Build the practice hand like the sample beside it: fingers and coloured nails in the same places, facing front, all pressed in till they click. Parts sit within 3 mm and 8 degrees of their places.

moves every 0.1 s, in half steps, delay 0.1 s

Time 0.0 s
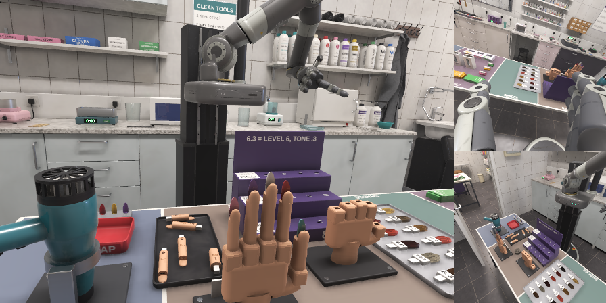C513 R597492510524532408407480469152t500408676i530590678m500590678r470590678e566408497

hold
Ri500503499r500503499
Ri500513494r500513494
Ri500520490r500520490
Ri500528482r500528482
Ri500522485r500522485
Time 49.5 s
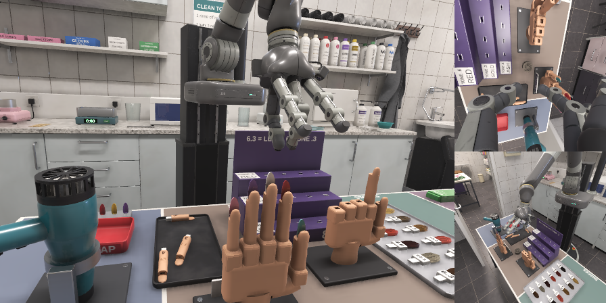C513 R521525370506597476524476406030t500472676i530625656m500526678r470618663e518387456

R395552535503500505500r500503497
R396554537505500505500r500503497
R399558540509502505500r500504496
R403560543511502505500
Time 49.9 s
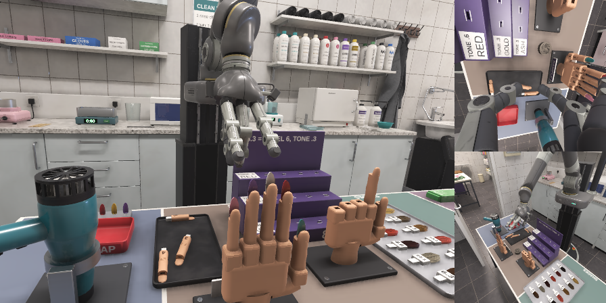C513 R497537379503598480525480405030t500472676i530625656m500526678r470615665e507388448

R408562547511500505500r500506495
R413566550513500504500e457530455
R420572554516500502500e458540449
R432582556518500501500r500505496
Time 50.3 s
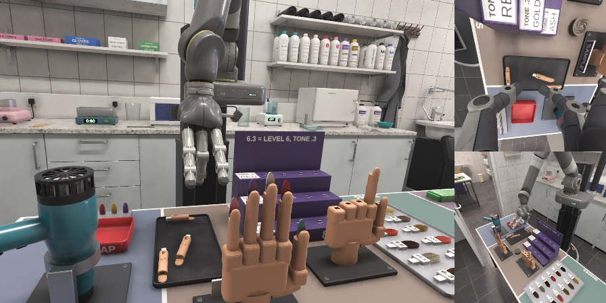C513 R478552390500600490525491404030t500472676i530625656m500526678r470618663e496395438

R451584548516500501500r500505496
R476580535513500499500r500505496
R492562521r500505496
R500538508502500501500
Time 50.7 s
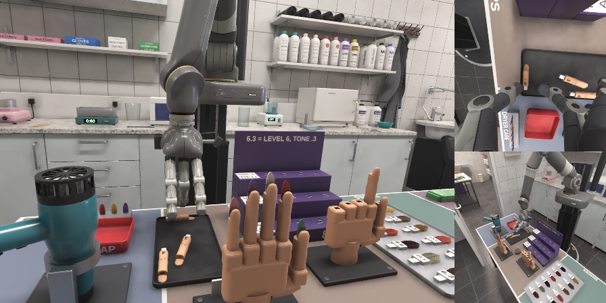C513 R471569398500600500525500403030t500472676i530625657m500526678r470623659e489407427

R502514501
R500504500
R500500500r500502498
hold
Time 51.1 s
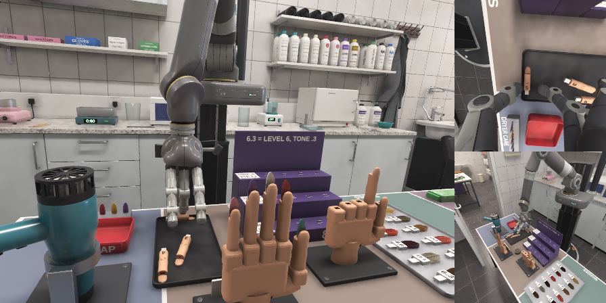C513 R471571399500600500525500403030t500472676i530625657m500526678r470623659e488409425

hold
R502506501t500503499i500499501m500496499r500502498
R502514501t500511497i500495505m500484495r500499501
R500522500t500505499i500499501m500493498r500502498
R500524500t500513496i500495504m500482494r500499501
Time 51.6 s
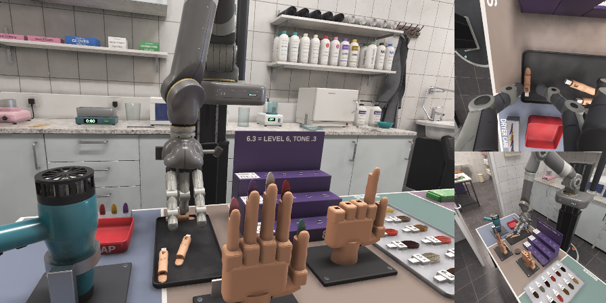C513 R471574399500600500525500403014t500478674i530622659m500516675r470622660e487411424

R501520496t500495502i500502498m500508503r500503497
R503514490r500504497
R504508487
R504504485t500496501
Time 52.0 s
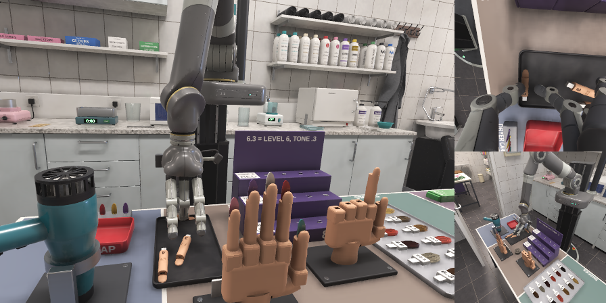C513 R472578397500600500525500403023t500475675i530624658m500522677r470624658e487414422

R504506485t500498501i500501499r500501499
R504512487
R504512485
R505512483t500499501
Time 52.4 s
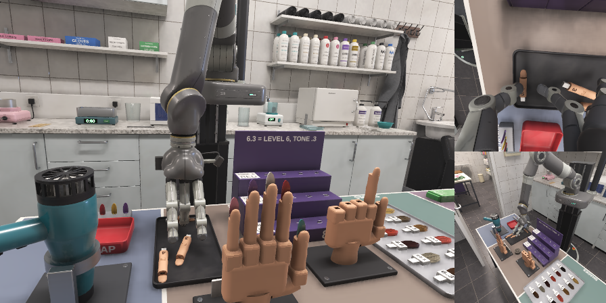C513 R473578394500600500525500403026t500474676i530624657m500523678r470625657e489416421

R506504487
R503486497
R501474504
R500474508t500501499
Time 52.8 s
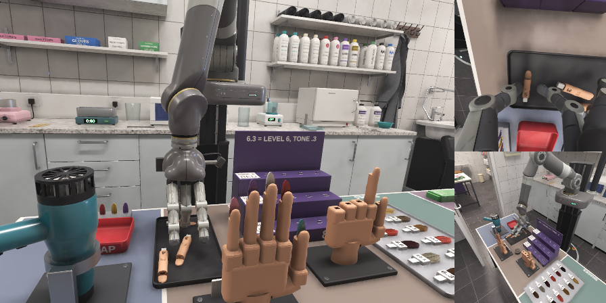C513 R473577393500600500525500403027t500473676i530625657m500523678r470625657e490414422

R500480506
R501488504
hold
R500498500
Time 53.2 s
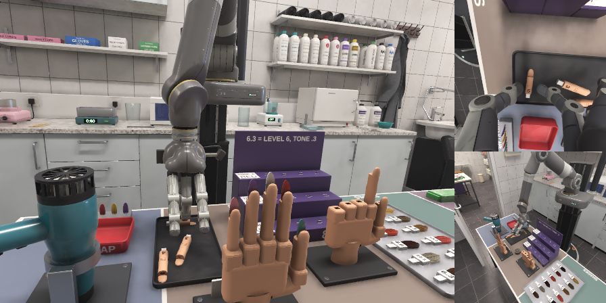C513 R473574394500600500525500403026t500474675i530625657m500523678r470625657e491412423

hold
hold
R500508500500508500500
R500518500500514500500
R500526500500510500500
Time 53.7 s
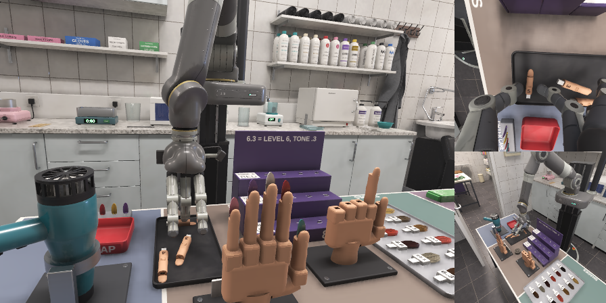C513 R473575394500600500520500402026t500474675i530625657m500523678r470625657e491413422

R499528502
R499522502
R500512500
R500506500
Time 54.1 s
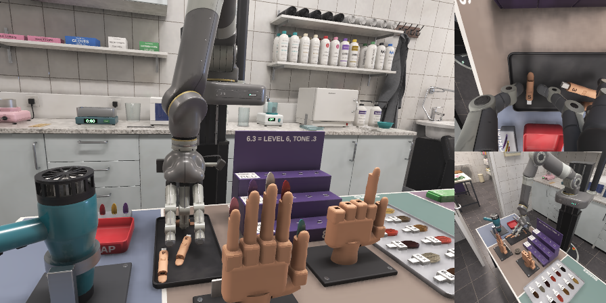C513 R473580394500600500518500402026t500474675i530625657m500523678r470625657e489417420

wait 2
Rt500503501m500497501
Rm500496500
Rt500504500
Rt500505500m500495500
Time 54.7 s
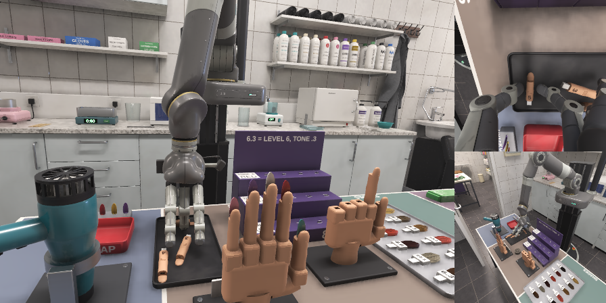C513 R473580394500600500518500402022t500476676i530625657m500521678r470625657e489417420

Rt500505500m500495500
Rt500505500m500495500
Rt500505500m500495500
Rt500502500m500498500
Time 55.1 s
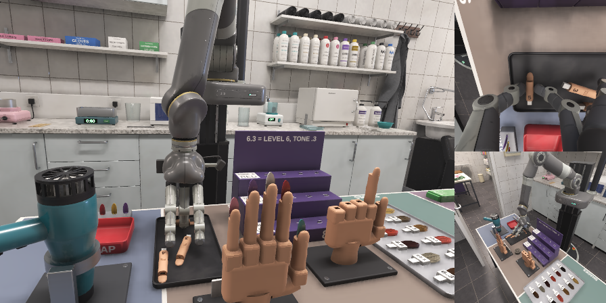C513 R473580394500600500518500402014t500479676i530625657m500517678r470625657e489417420

Rt500503499i500499501m500496498r500499501
Rt500506497i500494505m500491496r500494505
Rt500508497i500493506m500488495r500493506
R501500498i500492506m500489496r500493506
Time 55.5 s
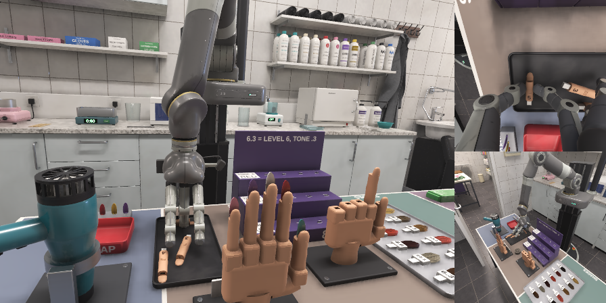C513 R473580394500600500519500402011t500480676i530620660m500515678r470620661e489417420

R501494498i500492506r500492506
R502476501i500492506r500492506
R502460501i500492505r500492506e526470520
R500462500i500492505r500492505e526474518
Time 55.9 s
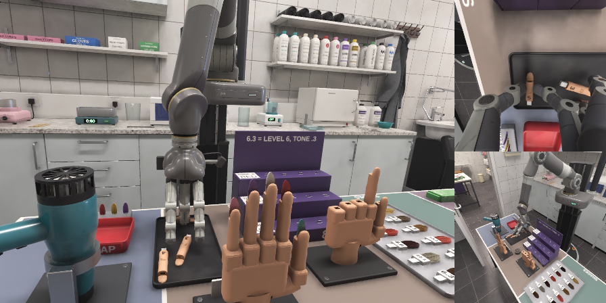C513 R473575394500600500519500402011t500481676i530611667m500515678r470612667e492413422

R500472500i500492505r500492505e515480513
R498486499i500492505e506490508
Ri500492505r500493504e503498503
Ri500492504
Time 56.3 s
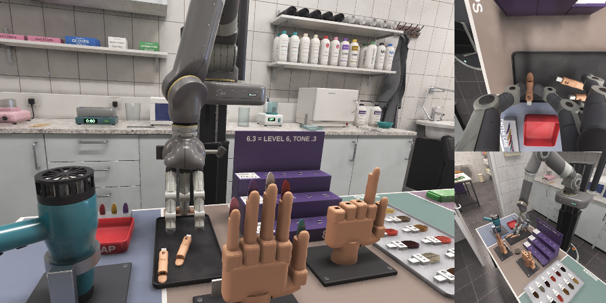C513 R473572394500600500519500402011t500481676i530602673m500515678r470604672e494411424

hold
R500500500502502501500
R500498500502510501500i500497501r500498501
R500496500500522500500
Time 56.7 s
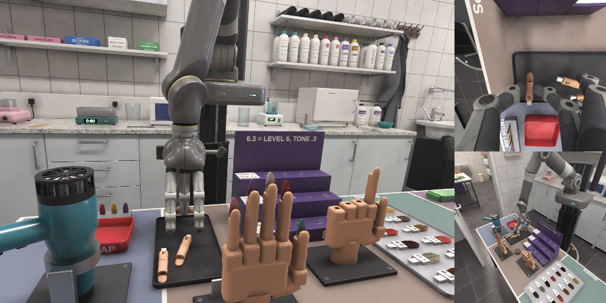C513 R473571394500600501515501401011t500481676i530596676m500515678r470600675e495411424

R501492498500540500500
R499492498500556500500
R499494496499566502500
R499494498500570500500
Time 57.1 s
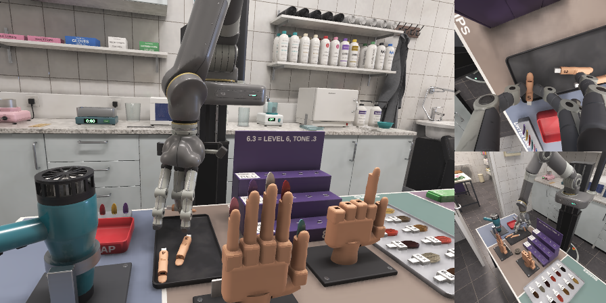C513 R473570393500600501475501403011t500481676i530595676m500515678r470599675e501411425

R499494496500570500500
R499494496500568500500
R499496496500568500500
R499498496500570500500
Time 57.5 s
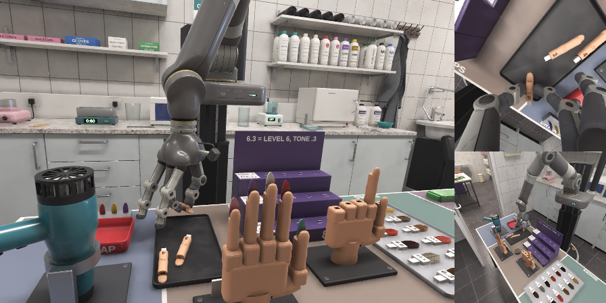C513 R473569393500600501429501430011t500481676i530595676m500515678r470599675e508413425

R499500496499568502500
R499500496499568502500
R499500496500568500500
R499500496500568500500
